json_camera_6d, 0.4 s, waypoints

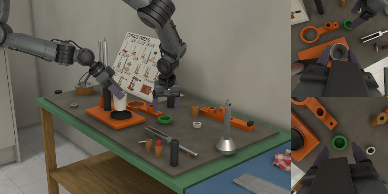R 82 45 1730, -2 83 56, 99 -5 12, 76. L -107 -16 1739, 65 69 32, 12 33 -94, 56. Base. Camera 1467, -1 -94 -33
{"right": {"position": [0.082, 0.045, 1.730], "rotation": [-0.126, -0.562, 0.817, 0.992, -0.054, 0.116], "gripper": 0.076}, "left": {"position": [-0.107, -0.016, 1.739], "rotation": [0.754, -0.644, -0.131, 0.116, 0.326, -0.938], "gripper": 0.056}, "base": [0.000, 0.000, 0.000]}

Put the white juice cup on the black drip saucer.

{"right": {"position": [0.082, 0.045, 1.730], "rotation": [-0.128, -0.563, 0.817, 0.992, -0.056, 0.117], "gripper": 0.076}, "left": {"position": [-0.105, -0.008, 1.744], "rotation": [0.753, -0.644, -0.130, 0.118, 0.327, -0.938], "gripper": 0.047}, "base": [0.000, 0.000, 0.000]}
